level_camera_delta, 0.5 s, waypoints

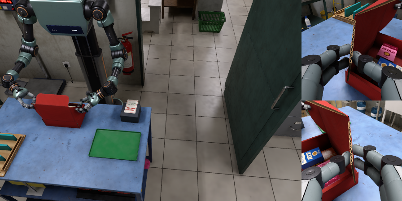R -762 1066 871, 75 35 -57, -61 0 -80, 0, tips 0 -7 144, 12 6 146, -12 8 147. L -467 1067 838, -85 35 -40, -43 0 90, 0, tips 0 6 144, 12 -7 146, -12 -9 146. Base. Camera 1248, -1 77 64, 100 2 0

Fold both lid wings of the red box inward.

R537496527517510481500t500498500i500501500m500502500 L470496535520490515500t500502500i500499500m500498500 B500500500
